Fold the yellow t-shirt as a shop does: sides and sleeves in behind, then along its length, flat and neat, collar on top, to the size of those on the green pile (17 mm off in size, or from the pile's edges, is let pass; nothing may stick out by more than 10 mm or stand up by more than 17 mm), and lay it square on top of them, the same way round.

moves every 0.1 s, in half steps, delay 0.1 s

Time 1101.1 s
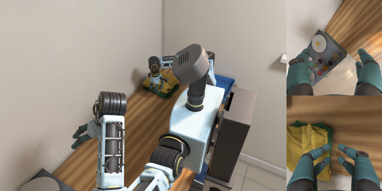C540 R513728541510598516448519417017t519483631i519516631m481517631r481483631e584670529 L454649366461591516592536517112t519566631i519434631m481434631r481567631e479649300

R502510500
hold
hold
hold
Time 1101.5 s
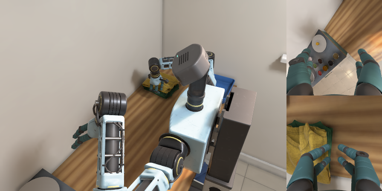C540 R513730542510598516448519417017t519483631i519516631m481517631r481483631e584671529 L454649366461591516592536517112t519566631i519434631m481434631r481567631e479649300

hold
R502500500502498498500
R502502500505498497500
R504506501507500495500
R504506503507500495500
R505506505507500495500
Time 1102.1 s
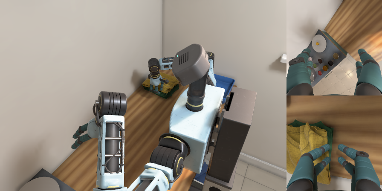C540 R513731542511598518448521417017t519483631i519516631m481517631r481483631e583671530 L454649366461591516592537517112t519566631i519434631m481434631r481567631e479649300

R503506505509500496500
R505506505509500494500
R506506503509500494500
R505504505509500494500
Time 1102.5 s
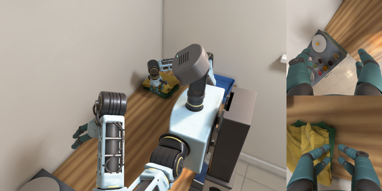C540 R514732543514596522449527418017t519483631i519516631m481517631r481483631e582672530 L454649366461591516592537517112t519566631i519434631m481434631r481567631e479649300

R505502507509500496500
R507502507
R509502508505500497500
R508500510505500497500
